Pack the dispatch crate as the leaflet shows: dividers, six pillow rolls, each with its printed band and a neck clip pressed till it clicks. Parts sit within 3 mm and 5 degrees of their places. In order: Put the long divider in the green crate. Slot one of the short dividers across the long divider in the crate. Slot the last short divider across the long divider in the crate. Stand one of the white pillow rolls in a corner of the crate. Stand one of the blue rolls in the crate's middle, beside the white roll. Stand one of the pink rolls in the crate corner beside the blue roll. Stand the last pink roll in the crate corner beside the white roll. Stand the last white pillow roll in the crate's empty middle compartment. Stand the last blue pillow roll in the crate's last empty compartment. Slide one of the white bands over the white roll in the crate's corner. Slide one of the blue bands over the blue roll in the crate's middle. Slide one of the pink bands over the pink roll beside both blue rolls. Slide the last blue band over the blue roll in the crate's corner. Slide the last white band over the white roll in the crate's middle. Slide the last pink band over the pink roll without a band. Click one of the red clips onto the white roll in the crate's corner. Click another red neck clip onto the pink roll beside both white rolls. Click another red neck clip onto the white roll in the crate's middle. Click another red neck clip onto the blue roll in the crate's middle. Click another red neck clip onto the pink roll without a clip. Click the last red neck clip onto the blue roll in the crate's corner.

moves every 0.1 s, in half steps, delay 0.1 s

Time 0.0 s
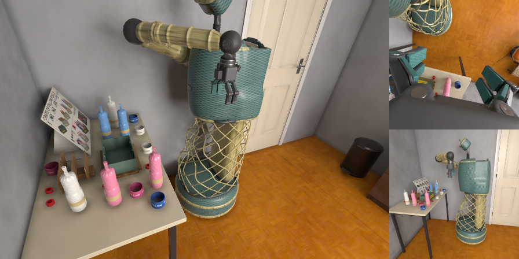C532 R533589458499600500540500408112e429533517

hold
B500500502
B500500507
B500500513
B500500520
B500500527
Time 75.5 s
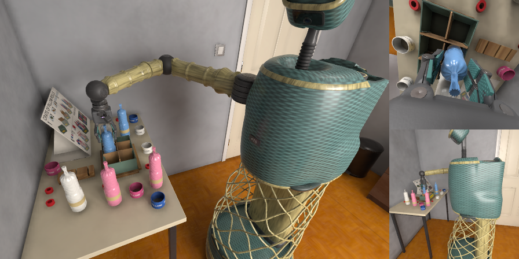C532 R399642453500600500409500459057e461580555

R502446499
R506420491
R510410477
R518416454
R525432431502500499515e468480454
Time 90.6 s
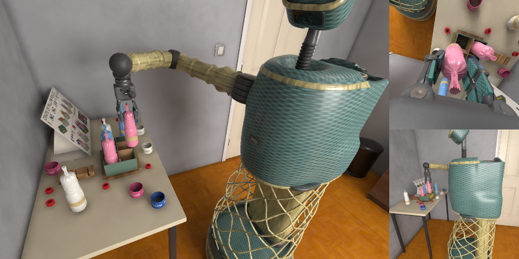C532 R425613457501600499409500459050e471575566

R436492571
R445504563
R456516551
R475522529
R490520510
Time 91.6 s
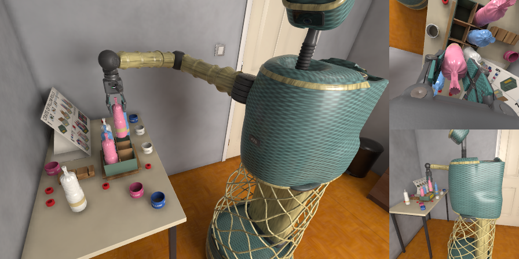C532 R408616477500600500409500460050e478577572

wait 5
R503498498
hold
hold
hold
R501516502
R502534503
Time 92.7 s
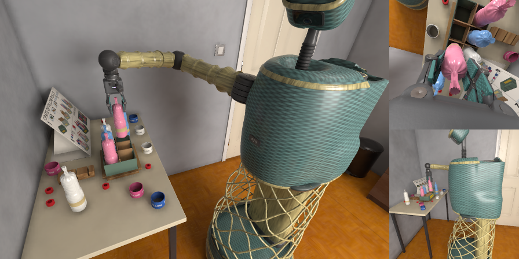C532 R408616476500600500409500460050e477577572

R501550502
R500558500
R500564500
R500566500
R502558499
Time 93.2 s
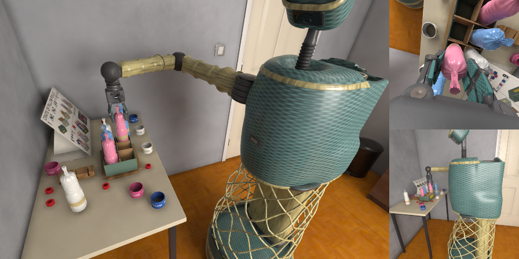C532 R408630477500600500409500460050e479579573

R502542499
R502528499
R502518499
R502508499
hold
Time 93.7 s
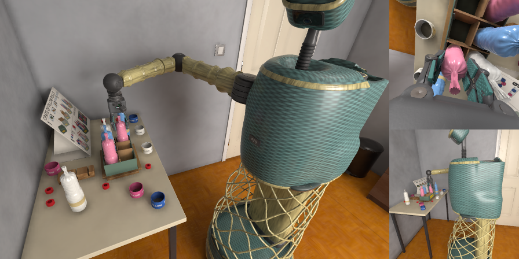C532 R408642477500600500409500460050e479581574

hold
R502500499500500500514
R502500499500500500507
hold
hold
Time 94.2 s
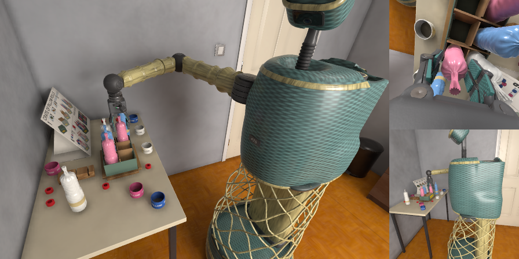C532 R408642477500600500409500460058e479581574

hold
hold
R500472500
R500444500
R502420499
R502408493
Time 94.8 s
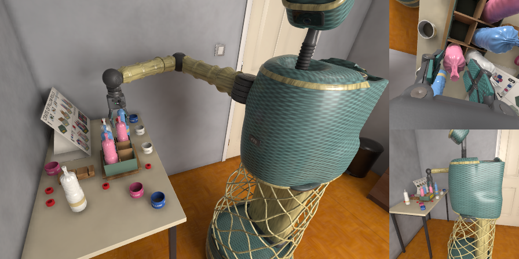C532 R408634477500600500409500460057e479580574

R497418472e474492479
R490440447500500500515e458492462
R480468422
R478484406
R479498397
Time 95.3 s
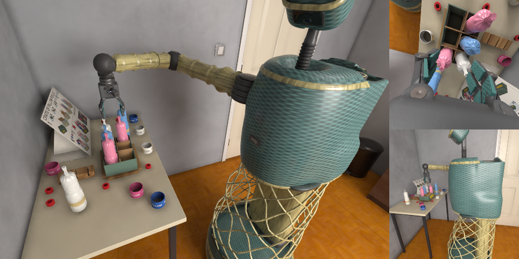C532 R405617464500600499409500460072e471577566

R479500397
R478498399
R478498399
R478500396e446496416
R478500396
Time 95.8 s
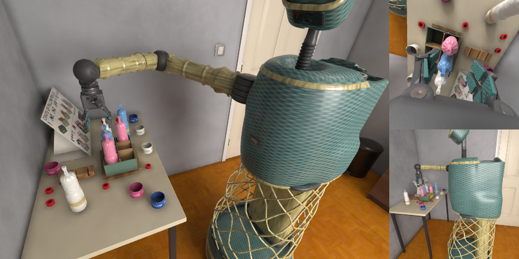C532 R399617436500600500408500460072e454572545

R478500396
R478498399
R479498400
R479500400
R477500401e469498408
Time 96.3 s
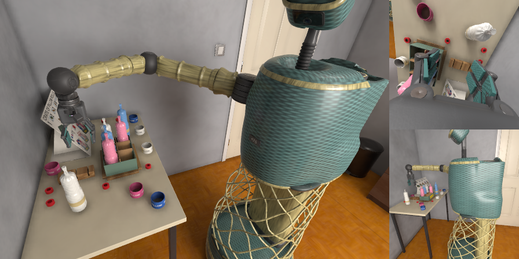C532 R393617408500600500408500460072e442570519

R477502401e473502405
R480508412e480502417
R485512428e485504431
R492516456
R496518478
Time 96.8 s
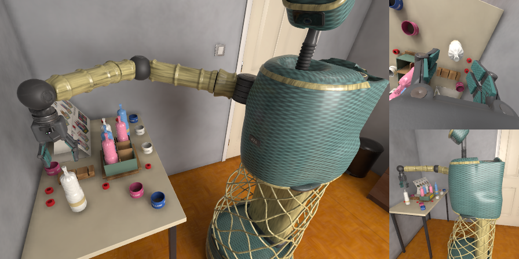C532 R388619384500600500409500460072e436570495

hold
R500504500500500500500
R500500500
hold
R501498502
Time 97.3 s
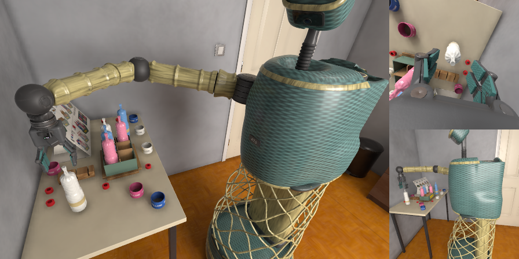C532 R387621383500600500409500460072e435571492

hold
hold
hold
R500520503
R500542507
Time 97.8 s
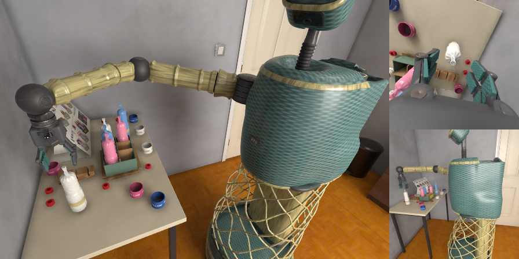C532 R387622383500600500409500460072e435571493

R500562507
R501570504
R501566502
R502554499500500500486
R502538499
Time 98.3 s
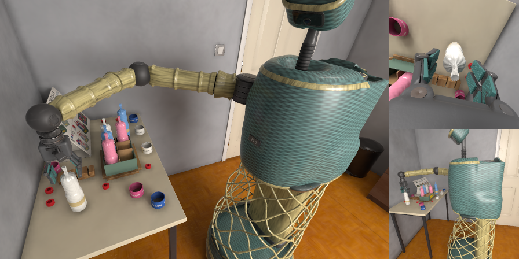C532 R387639385500600500409500460072e435577494

R500522500
R500508500e501514504
Re501512504
hold
R502498499500500500485
